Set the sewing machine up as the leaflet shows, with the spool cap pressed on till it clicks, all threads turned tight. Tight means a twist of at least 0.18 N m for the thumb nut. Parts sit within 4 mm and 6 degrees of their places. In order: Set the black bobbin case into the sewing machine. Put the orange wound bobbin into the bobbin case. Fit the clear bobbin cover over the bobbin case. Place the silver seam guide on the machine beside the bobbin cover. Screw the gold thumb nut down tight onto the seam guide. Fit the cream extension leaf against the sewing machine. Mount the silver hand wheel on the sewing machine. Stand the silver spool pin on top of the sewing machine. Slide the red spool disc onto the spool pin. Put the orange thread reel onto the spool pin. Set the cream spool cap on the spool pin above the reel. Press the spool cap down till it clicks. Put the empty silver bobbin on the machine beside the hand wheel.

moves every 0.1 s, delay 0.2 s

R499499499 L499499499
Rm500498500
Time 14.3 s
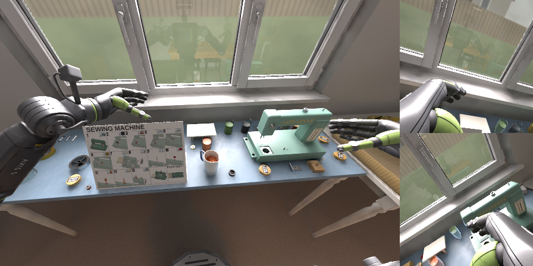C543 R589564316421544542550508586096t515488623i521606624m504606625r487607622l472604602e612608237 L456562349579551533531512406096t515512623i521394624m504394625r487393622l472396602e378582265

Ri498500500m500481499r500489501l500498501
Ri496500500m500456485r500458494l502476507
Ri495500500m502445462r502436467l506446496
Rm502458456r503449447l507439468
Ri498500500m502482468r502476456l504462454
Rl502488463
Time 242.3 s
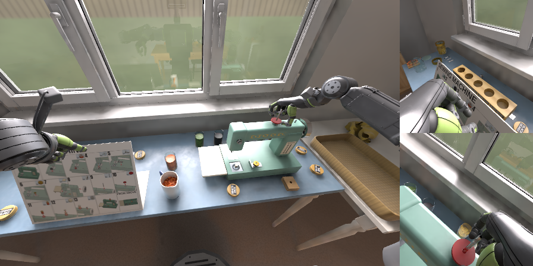C543 R584596370483598492463501593029t515517607i516577608m506544569r490541560l478540555e621558279 L408580320512586549597500475002t515466624i516440625m507457574r490460566l479461559e367558248

R508492502m500499503r500500502
R512493504r500500502
R513495505m500500501r500500502l500500502
R509497503r500500502e499497503
Re500496501
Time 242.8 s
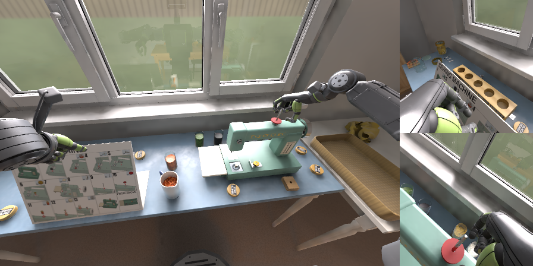C543 R588592372483598492463501593028t516517607i516577608m506543574r490541564l479539558e621557280 L408580320512586549597500476002t515466624i516440625m507457574r490460566l479461559e367558248

Rr500499501
Rr500499501
hold
Rt501499504i499503505
Rt502491512i498512513
Rt501482516i499522515
Rt498475512i500524510
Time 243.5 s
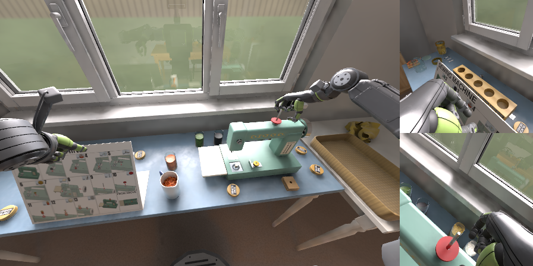C543 R589592372483598492463501593029t516517608i516577609m506544574r490540566l479539560e620556281 L408580320512586549597500476002t515466624i516440625m507457574r490460566l479461559e366558248

Rt500480505i501515503
Rt499489500i501506500
Rt499496499
hold
hold
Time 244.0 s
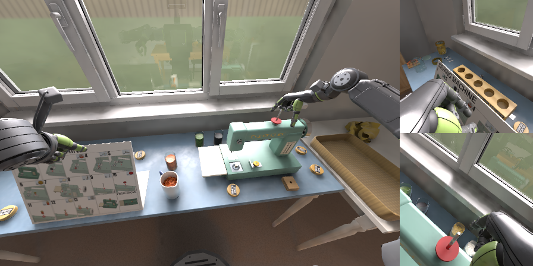C543 R589592372483598492463501593071t517489623i515606624m506544574r490540566l479539560e620556281 L408580320512586549597500476002t515466624i516440625m507457574r490460566l479461559e367558248

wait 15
R500489495500499501500t500502501i500496501
R501478491t499512501i499483501
R501467487499499501500
R502460482499498501500t500513500i500487500
R503460475499497501500t500512500i500487500
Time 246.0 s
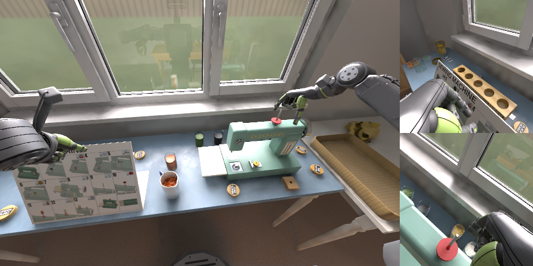C543 R590586370482598492462501593059t515495624i515594625m506544574r490540566l479539560e621555280 L408580320512586549597500476002t515466624i516440625m507457574r490460566l479461559e366558248

R504466468499497502500t500513500i500487500
R505481459499497502500t500514500i500494500
R506496452499497502500t500511500i500495500
R506510455499497502500t500508499i501491499m500500499r500500499l500500499
R504519463499497502500t500501500i500497500m500500501r500501500l501500500
